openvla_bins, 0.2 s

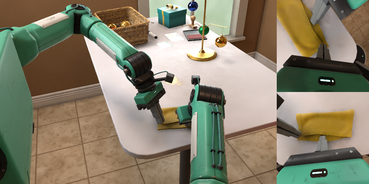R 168 103 919, -8 41 91, 97 -18 17, 0. L 75 95 931, 37 87 32, -54 48 -69, 3. Camera 1373, -7 -83 -55

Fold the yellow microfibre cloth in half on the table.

129 130 129 128 128 128 0 128 128 128 128 128 128 13
